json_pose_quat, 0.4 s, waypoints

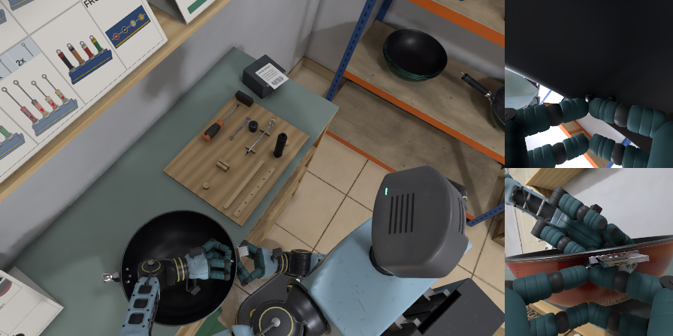R 273 186 61, 50 83 26, 87 -48 -12, 0, tips 19 -7 109, 19 8 109, -19 4 107, -19 -5 106. L 282 173 95, -30 -93 -23, 79 -10 -60, 0, tips 19 7 108, 19 -8 108, -19 -7 108, -19 8 107. Base. Camera 105 348 1090, 32 -34 -88, -60 -80 9
{"right": {"position": [0.273, 0.186, 0.061], "rotation": [0.433, -0.548, -0.265, -0.665], "gripper": 0.000, "thumb": [0.019, -0.007, 0.109], "index": [0.019, 0.008, 0.109], "middle": [-0.019, 0.004, 0.107], "ring": [-0.019, -0.005, 0.106]}, "left": {"position": [0.282, 0.173, 0.095], "rotation": [0.183, 0.449, 0.644, -0.593], "gripper": 0.000, "thumb": [0.019, 0.007, 0.108], "index": [0.019, -0.008, 0.108], "middle": [-0.019, -0.007, 0.108], "ring": [-0.019, 0.008, 0.107]}, "base": [0.000, 0.000, 0.000]}

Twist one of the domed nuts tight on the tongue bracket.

{"right": {"position": [0.271, 0.187, 0.062], "rotation": [0.465, -0.557, -0.246, -0.643], "thumb": [0.019, 0.010, 0.090], "index": [0.019, -0.016, 0.079], "middle": [-0.019, -0.017, 0.082], "ring": [-0.019, 0.016, 0.082]}, "left": {"rotation": [0.183, 0.448, 0.643, -0.593], "thumb": [0.019, 0.000, 0.102], "index": [0.019, 0.003, 0.099], "middle": [-0.019, 0.003, 0.099], "ring": [-0.019, -0.002, 0.098]}}
